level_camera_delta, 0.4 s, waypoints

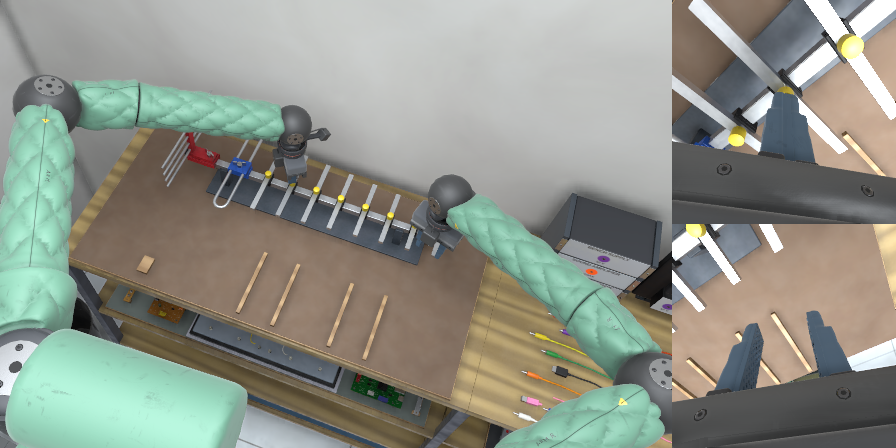R 297 1230 678, 0 100 0, 80 0 -60, 40. L -22 1313 909, 0 100 0, 26 0 -97, 0. Camera 1455, 6 86 51, 100 -7 0

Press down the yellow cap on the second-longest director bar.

R500500499 L500515499500500500500
